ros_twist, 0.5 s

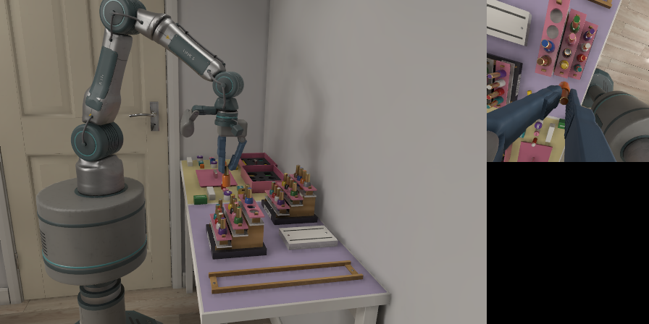R 315 -347 981, -3 1 -100, -93 37 3, 12. Base. Camera -228 -1253 1305, 54 80 -28, 83 -55 3

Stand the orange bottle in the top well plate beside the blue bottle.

twist: {linear: {x: 0.023, y: -0.194, z: 0.026}, angular: {x: 0.00, y: 0.00, z: 0.00}}
gripper: {position: 0.000}
cmd_vel: {linear: {x: 0.000, y: 0.000}, angular: {z: 0.000}}
